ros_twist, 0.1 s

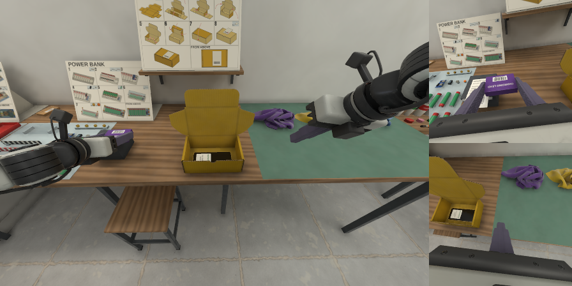R 472 -239 180, 49 16 -85, 2 -98 -17, 0. L 545 350 125, 88 8 -48, 9 -100 0, 83. Base. Head 0 43. Camera 152 0 456, 73 0 -68, 0 -100 0

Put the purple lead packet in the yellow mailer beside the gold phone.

right_twist: {linear: {x: 0.000, y: 0.000, z: 0.000}, angular: {x: 0.00, y: 0.00, z: 0.00}}
right_gripper: {position: 0.000}
left_twist: {linear: {x: -0.034, y: -0.217, z: 0.017}, angular: {x: -0.08, y: 0.52, z: -0.01}}
left_gripper: {position: 0.079}
cmd_vel: {linear: {x: 0.000, y: 0.000}, angular: {z: 0.00}}
head: {pan: 0.00, tilt: 0.00}
